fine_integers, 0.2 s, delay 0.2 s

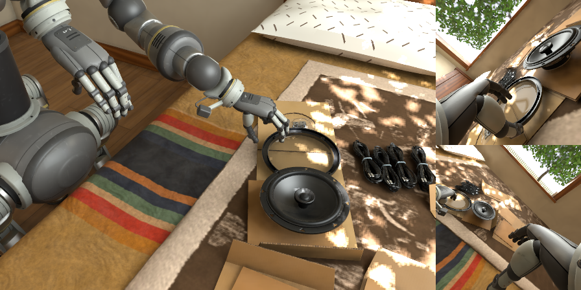R 573 -122 283, 0 0 -100, 100 0 0, 81, tips 13 -10 103, 18 89 104, 3 90 105, -11 90 102, -24 88 86. L 739 171 55, 31 8 -95, -92 -23 -32, 48, tips 13 -9 104, 20 -70 106, 5 -70 105, -8 -34 56, -18 -33 50. Camera 987 -483 629, -38 66 -65, 87 49 -1
57287,-12166,28253,22206,22186,-23,8060,1252,-1035,10329,1776,8899,10427,330,8962,10528,-1056,8990,10218,-2368,8784,8576,73869,17059,5531,-22587,17626,-2922,4752,1270,-948,10447,1977,-6955,10551,517,-6964,10505,-804,-3401,5586,-1771,-3315,5029

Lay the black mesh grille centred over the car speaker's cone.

57295,-12167,28252,22207,22187,-25,8060,1252,-1034,10330,1776,8898,10428,330,8961,10529,-1056,8989,10218,-2368,8783,8577,73871,17034,5296,-22593,17638,-2926,4297,1270,-1348,10447,1977,-6655,10551,517,-6664,10505,-807,-3359,5569,-1717,-3317,5027
